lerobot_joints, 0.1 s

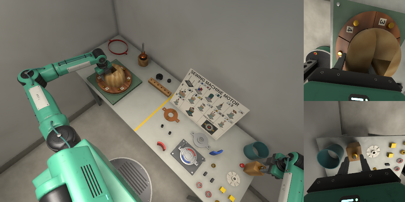R joints 95 52 -98 61 -85 88 -89, 705 -511 153, 0 0 -100, -99 -15 0, 34. L joints 82 86 -87 99 89 -85 103, 487 586 104, 0 0 -100, 100 0 0, 52. Torso joints 570. Base. Camera 204 -102 1015, 36 31 -88, 70 -71 4
{"right_j1.pos": 95.4, "right_j2.pos": 51.8, "right_j3.pos": -97.8, "right_j4.pos": 61.4, "right_j5.pos": -85.3, "right_j6.pos": 88.2, "right_j7.pos": -89.3, "right_grip.pos": 31, "left_j1.pos": 82.3, "left_j2.pos": 85.9, "left_j3.pos": -87.0, "left_j4.pos": 98.6, "left_j5.pos": 88.7, "left_j6.pos": -85.2, "left_j7.pos": 102.6, "left_grip.pos": 48, "t1.pos": 569.8, "forward.pos": 0.0, "left.pos": 0.0, "turn_left.pos": 0.0}

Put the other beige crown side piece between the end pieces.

{"right_j1.pos": 94.9, "right_j2.pos": 52.0, "right_j3.pos": -97.8, "right_j4.pos": 61.6, "right_j5.pos": -85.4, "right_j6.pos": 87.6, "right_j7.pos": -89.3, "right_grip.pos": 31, "left_j1.pos": 81.9, "left_j2.pos": 86.0, "left_j3.pos": -87.2, "left_j4.pos": 98.6, "left_j5.pos": 88.6, "left_j6.pos": -84.5, "left_j7.pos": 102.6, "left_grip.pos": 38, "t1.pos": 569.9, "forward.pos": 0.1, "left.pos": 0.1, "turn_left.pos": 0.0}
